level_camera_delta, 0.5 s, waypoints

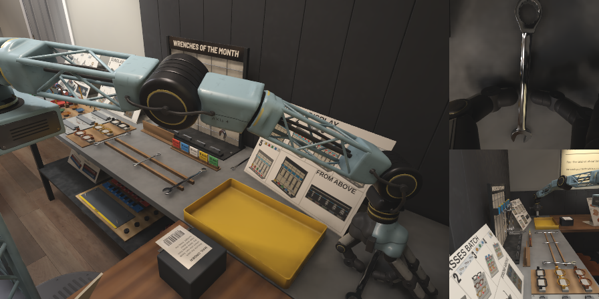R 369 582 446, 7 99 -7, 75 -10 -65, 17, tips 0 -21 157, 30 122 159, 0 19 160, -30 125 157. Camera 1437, 1 48 88, 100 -3 0

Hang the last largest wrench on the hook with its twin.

R500503500500500500490t500502501i500502498m500494500r500499501
